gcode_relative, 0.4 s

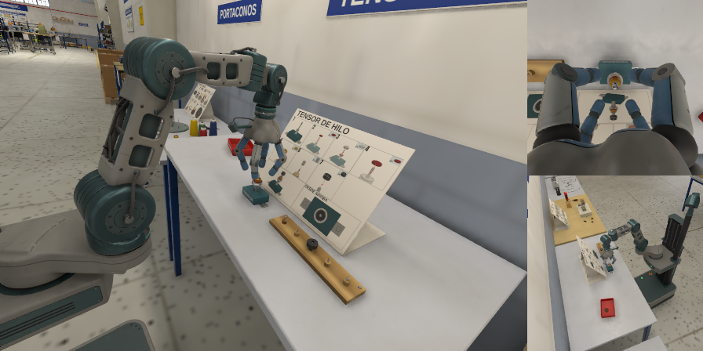R 586 -52 106, 0 0 -100, 80 61 0, 65, tips 0 -43 157, 42 0 157, 0 41 157, -41 0 157. Base. Camera 141 -557 415, 61 66 -44, 77 -63 12

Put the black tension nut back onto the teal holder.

G91 G1 X-6.5 Y-46.6 Z27.3 A0.0 B0.0 C0.0 S70.1
M100 (index) -0.6 0.0 0.9
M100 (ring) 0.4 0.0 1.2
